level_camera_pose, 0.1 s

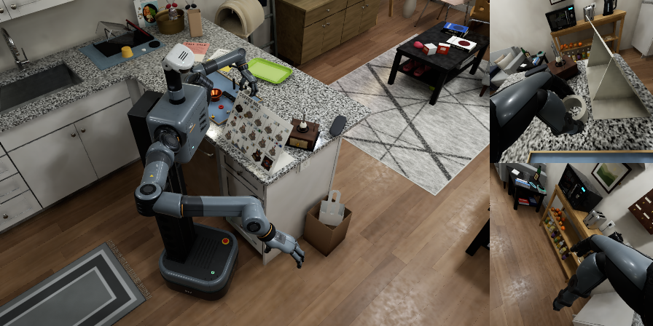R 108 1180 706, 0 100 0, 97 0 -24, 96, tips 16 -13 122, 29 106 123, 6 107 124, -18 107 121. L -19 1310 1856, -18 93 -31, -87 -1 50, 50, tips 16 -10 123, 26 -76 125, 6 -77 124, -14 -42 57. Base. Camera 1494, -2 71 70, 100 2 0
R527795427500600500597500476096t500500500i500500500m500500500r500500500 L495827714482593469413499550050t500500500i500500500m500500500r500500500 B500500500

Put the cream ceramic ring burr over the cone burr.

Rt500501500i500501500 L506821710483593469413500549035t501483498i499510498m500508498r500501500
